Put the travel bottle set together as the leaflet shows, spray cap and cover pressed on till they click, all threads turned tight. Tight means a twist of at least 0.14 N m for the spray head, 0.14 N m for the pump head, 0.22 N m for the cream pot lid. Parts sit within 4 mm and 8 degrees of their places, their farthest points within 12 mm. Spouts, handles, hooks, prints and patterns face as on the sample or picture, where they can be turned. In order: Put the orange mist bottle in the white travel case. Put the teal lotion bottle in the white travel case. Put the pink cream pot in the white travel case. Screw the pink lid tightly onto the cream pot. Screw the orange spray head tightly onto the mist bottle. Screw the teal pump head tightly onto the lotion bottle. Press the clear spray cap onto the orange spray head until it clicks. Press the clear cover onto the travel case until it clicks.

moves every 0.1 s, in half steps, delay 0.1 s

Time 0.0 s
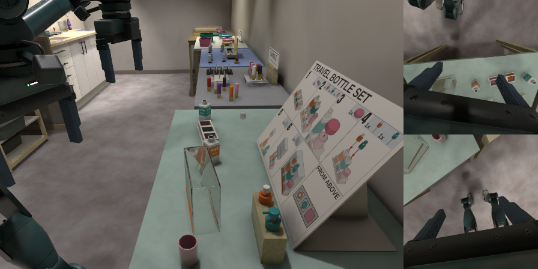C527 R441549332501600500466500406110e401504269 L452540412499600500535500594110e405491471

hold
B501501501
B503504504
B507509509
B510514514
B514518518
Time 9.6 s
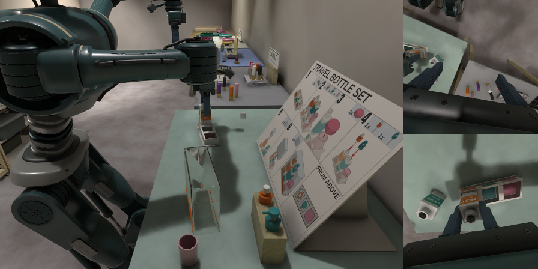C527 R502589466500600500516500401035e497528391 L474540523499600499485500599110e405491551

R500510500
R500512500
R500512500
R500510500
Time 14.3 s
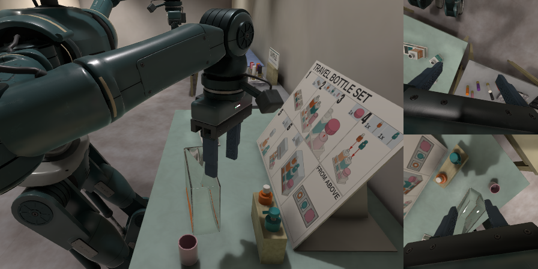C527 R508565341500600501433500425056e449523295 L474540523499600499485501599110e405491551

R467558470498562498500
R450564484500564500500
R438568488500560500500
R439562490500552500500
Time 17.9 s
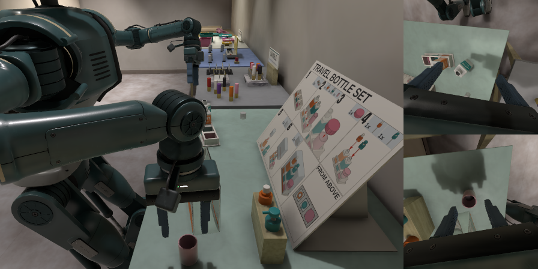C527 R492587332500600501401500489056e429525291 L492574499499594466521534592110e429534555

L524506454515526495500e560476482
L521504463517524495500e555468481
L518504470517524495500e549464480
L518502478520520496500e547464478
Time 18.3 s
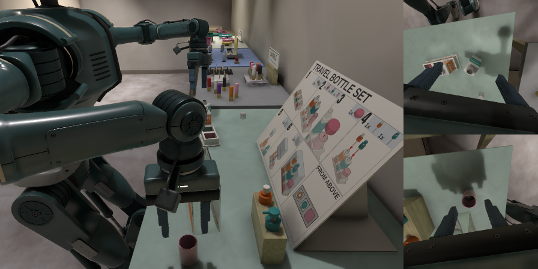C527 R492588332500600500401500489056e429525291 L497575491497597477537523590110e439529552

Re500498500 L515500485520518496500e539462480
L514500489518516496500e531464482
L511498494516512497500e525466483
L510498498514510497500e521472484
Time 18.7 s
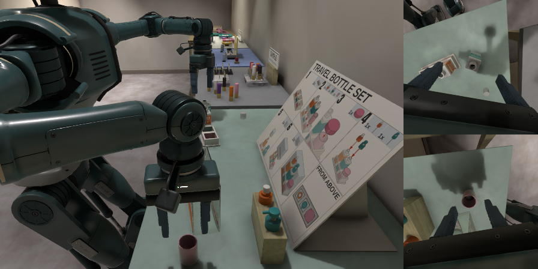C527 R492588332500600501401500489056e429525291 L500575488498600492550508586110e449519546

L508496500511508496500e516478487
L506498501509506496500e509482492
L504498501508504498500
hold
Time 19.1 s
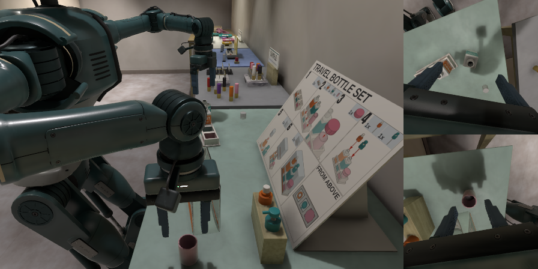C527 R492587332500600501401500489056e429525291 L502575488500600500555500584110e451515544

hold
hold
L500508500500502500460
L500516500500502500460
L500520498500502500460
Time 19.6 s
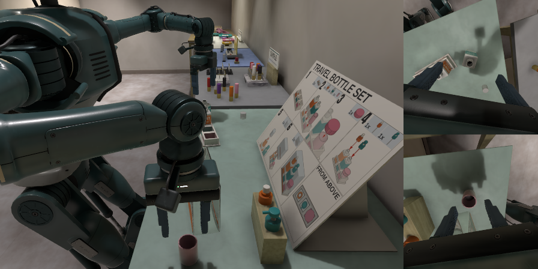C527 R492587332500600501401500489056e429525291 L502576488500600500555500583101e452516544

L500520498500502498460
L498518498
L498518500500502500500
L500520500500504500500
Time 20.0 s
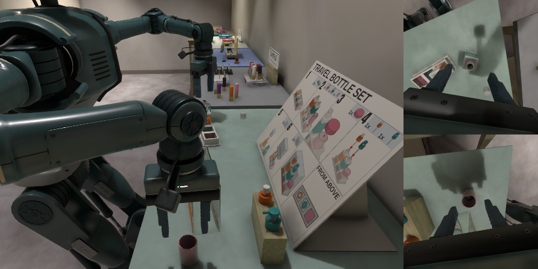C527 R492587332500600501401500489056e429525291 L501580488500600500556500583070e452517544

L500520500
L500524498
L500532500e502508500
L500540500e502510500
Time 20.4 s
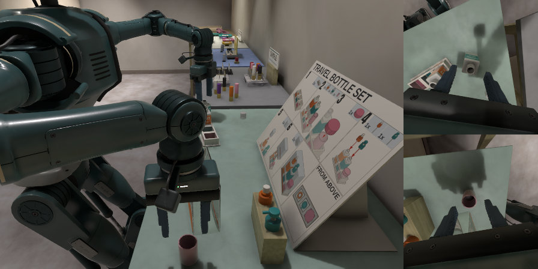C527 R492587332500600501401500489056e429525291 L501584488500600500558500582057e452520544

L500546500e505516497
L502540500500502500500e505516497
L500530500
L500516500
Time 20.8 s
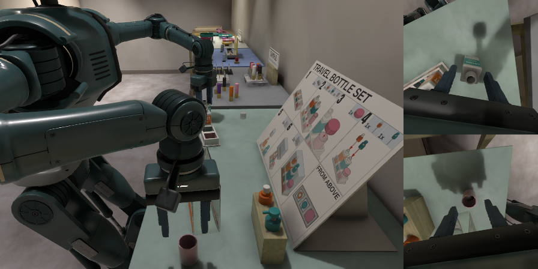C527 R492587332500600501401500489056e429525291 L501594488500600500558500581057e453523543

hold
hold
L500500500500500500476
hold
hold
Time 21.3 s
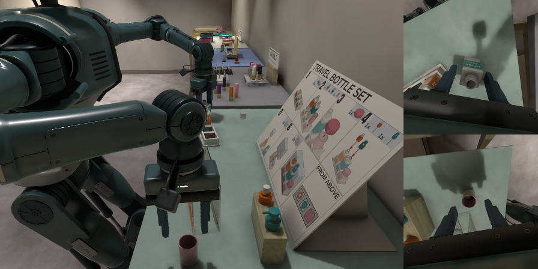C527 R492587332500600501401500489056e429525291 L501595488500600500558500581050e453523543

hold
hold
hold
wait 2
R500502500498514500500 L500480500
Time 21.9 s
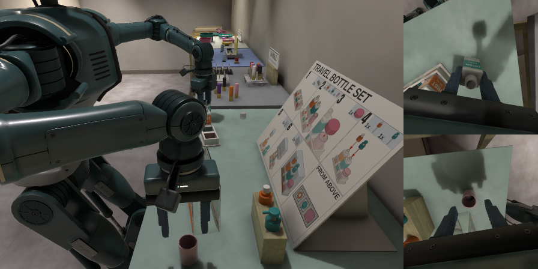C527 R492587332500600501401500489056e429525291 L501595488500600500558500581035e453523543

R500502498498532500500 L498456498
R498502498500548498500 L489432494500504500500
R498502498500556498500 L479416486500510500500
R498502498498548500500 L464412473500516500500e492462502
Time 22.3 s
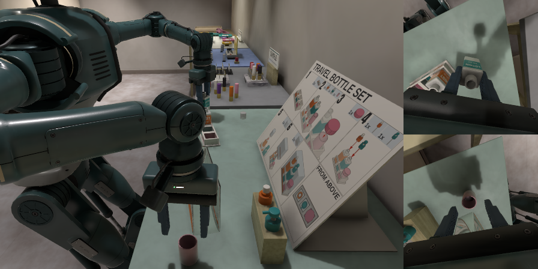C527 R491588332501600500402501521056e429525291 L499582486501600500561500579035e451518544

R500502498498536500500 L453420458500518500500e497458496
R500502498500520500500 L450430443500522500500
L453440430500524500500
L472450420500526502500
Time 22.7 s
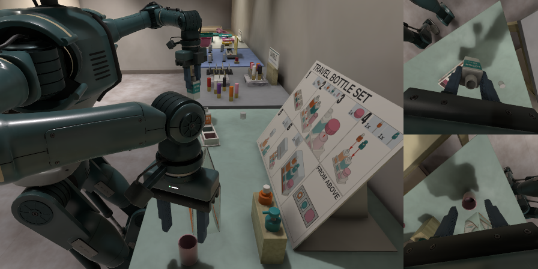C527 R491588332500600500407500537056e429525291 L490567477501600500571499570035e452512543

L495460413500528502500
L523474410500530500500
L542486412500530500500e562484422
L549506429500530500500e551496431
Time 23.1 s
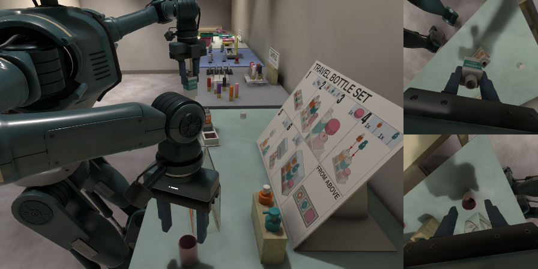C527 R491588332500600500407500537056e429525291 L492560456501600500586500551035e467505527

L551524447500528498500
L543550471498526498500
L535568493498526500500
L525580511500526500500
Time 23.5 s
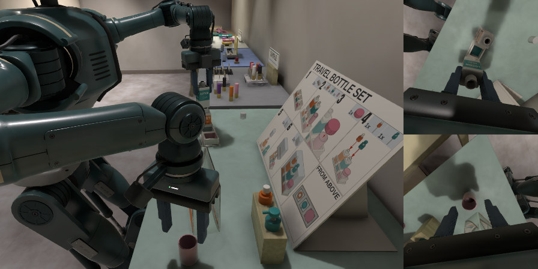C527 R491588332500600500407500537056e429525291 L501567448501600499594500534035e472508519

L514584520500524498500
L508570519500520498500e496530513
L503546514500514498500
L501522506500508500500
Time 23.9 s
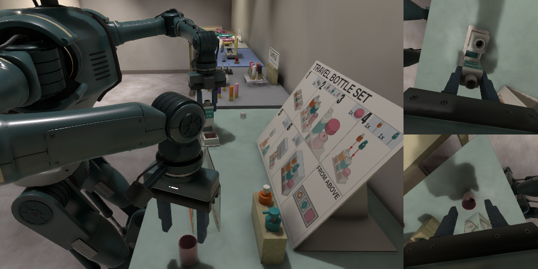C527 R491588332500600500407500537056e429525291 L504583452501600499598499518035e473518520

hold
hold
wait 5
R500500498 L500502500
L500506502500502500500
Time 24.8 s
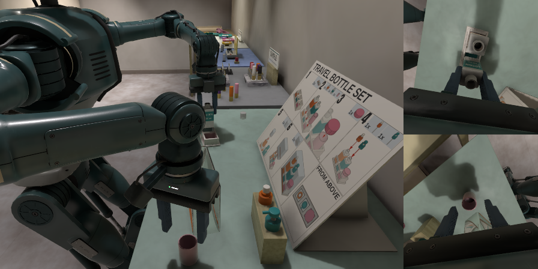C527 R491588332500600500407500537056e429525291 L503585452501600499599499516035e473519521

L500510502
L501510504500502500500
L498510502
L498510502500502498500
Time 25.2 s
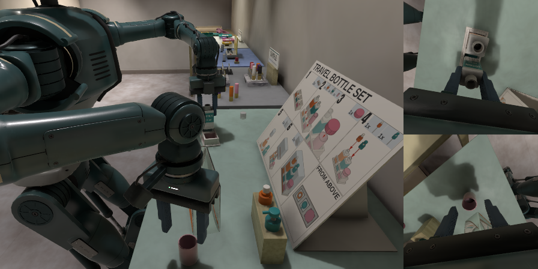C527 R491588331500600500407500537056e428525291 L504587453501600499599499514035e473520521

L500510502
L500510500
L500512500
L500510500
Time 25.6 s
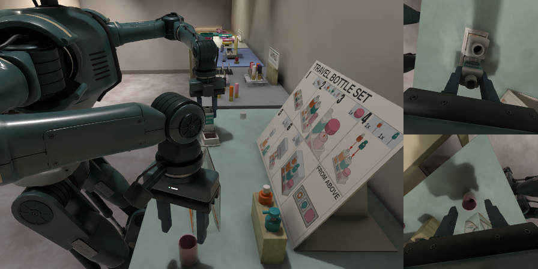C527 R491588331500600500407500537056e428525291 L503589453502600499599499514035e473521521

L502510500
L500510500
L500510500
L500510500
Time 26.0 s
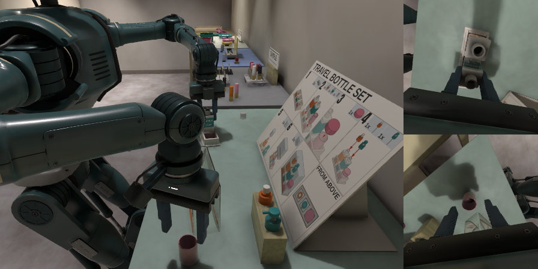C527 R491588331500600500407500537056e428525291 L503591453502600499599498514035e473522521

L500512500
L500512500
L500510502
L500510502
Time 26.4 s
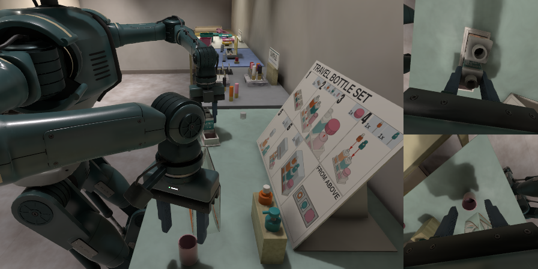C527 R491588331500600500407500537056e428525291 L503593453502600499599499514035e473523521

L500500500
hold
hold
hold
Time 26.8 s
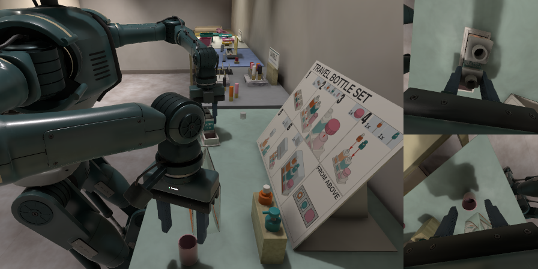C527 R491588331500600500407500537056e428525291 L503594453501600499599499514035e473524521

hold
hold
R502508502500486500500 L500500500500500500517
R504518501500472500500
R506530501500466500500
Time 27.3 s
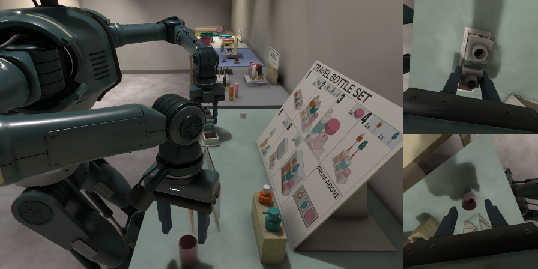C527 R492590332500600499404500527056e429525291 L503594453502600499599499514047e473524521

R507538503502470500500 L500498500
R504538501502482500500 L500482500
R500530500500494500475 L500464502
R498516500 L498444502
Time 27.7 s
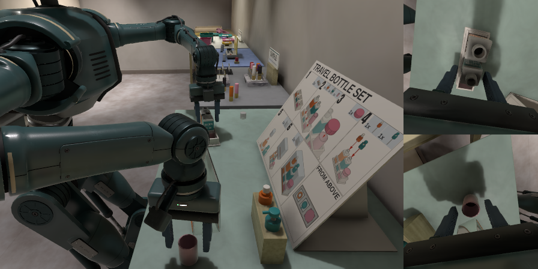C527 R493597332500600500401500513056e431525291 L503591453502600499599498514052e473523521

R500506500500500500500 L497430505
L495428517
L493436534500500502500
L487448556e465472542
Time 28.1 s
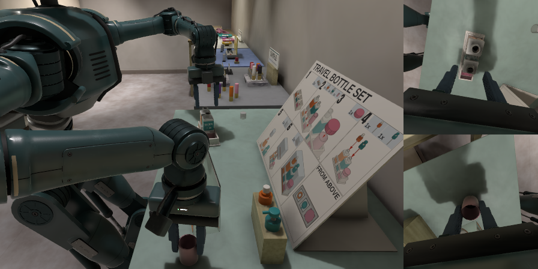C527 R493598332500600500401500513034e432525291 L503577455502600499599498514052e471517523

L484456575502500502500e454478554
L483464587e443484560
R500496500 L483472589
R500480500 L484476583500500502500
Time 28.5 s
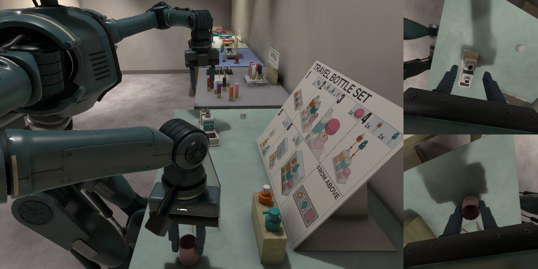C527 R492598332500600500401500513033e432525291 L500568472501600499599499514052e461512535

R498460500 L484480575
R492434502500498500500 L489492555502500502500
R485414505500496500500 L493502536
R473414516500494500500 L497504517
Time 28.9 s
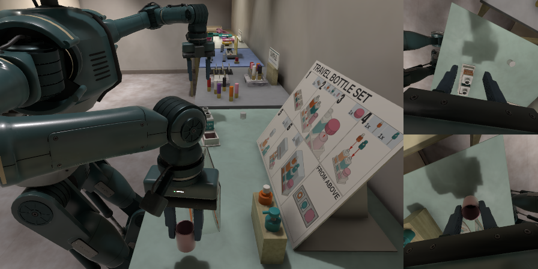C527 R491585332501600500401501512033e428524290 L497565487500600500599500513052e449513545

R465424529500492502500
R465438552500492502500
R473448571500492500500
R487456588500492500500
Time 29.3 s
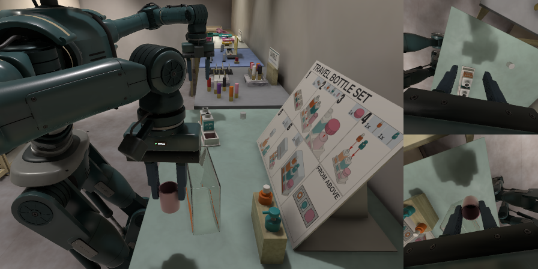C527 R484570343501600500400501506033e430524291 L497565487500600500599500513052e449513545

R501462598500492502500
R512470600500492502500e616486532
R516474603500494500500e621474543
R521480604500494500500e621476555
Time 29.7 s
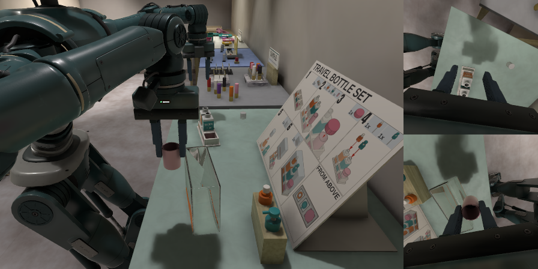C527 R485564361500600499400500500033e447522294 L497565487500600500599500514052e449513545

R525484603500494500500e615478567
R527494603502494500500
R527500603502494500500
R527510603
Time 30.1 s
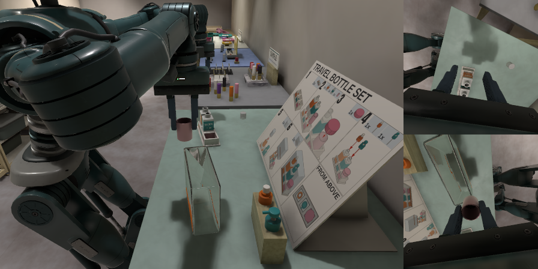C527 R491561386500600499400500496033e478517313 L497565487500600501599500514052e449513545

R528520600502496500500
R530530598500494500500
R527538595500494500500
R527546593502494500500e543516583
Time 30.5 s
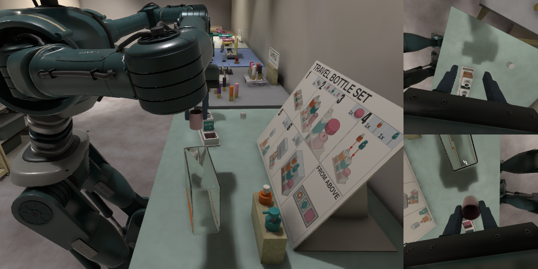C527 R497567408499600499400499492033e493518333 L497565487500600500599500514052e449513545

R528554588e535518581
R527558584502496498500
R527562582500494498500
R524560577
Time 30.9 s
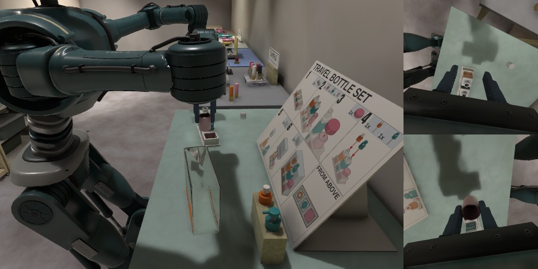C527 R502579427500600499401499489033e499523352 L497565487500600500599500514052e449513545

R522558569502496500500
R516544552502496500500
R511528535502496500500
R505514517 L498500500
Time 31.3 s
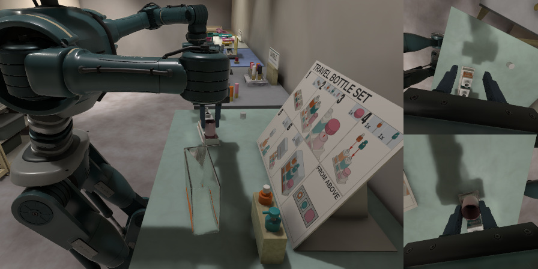C527 R506589439499600499401499486033e501528364 L497565487500600500599500514052e449513545

hold
hold
hold
hold
